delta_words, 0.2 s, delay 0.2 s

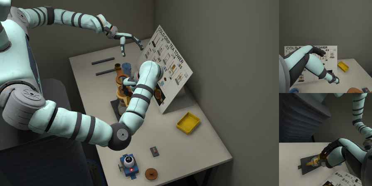R -53 942 832, 0 100 1, -85 0 53, 20, tips 13 21 105, 18 53 106, 3 54 106. L -43 901 1069, 39 64 -66, -86 0 -50, 81, tips 13 9 103, 17 -88 105, 3 -88 105. Base. Camera 2012, -1 75 67, 100 1 0

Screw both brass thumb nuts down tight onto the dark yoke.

R left 9 up 9 away 34 ccw 17 close 15t503521494i499485495m500495498 L right 0t500501500i500500501m500500500 B500500500
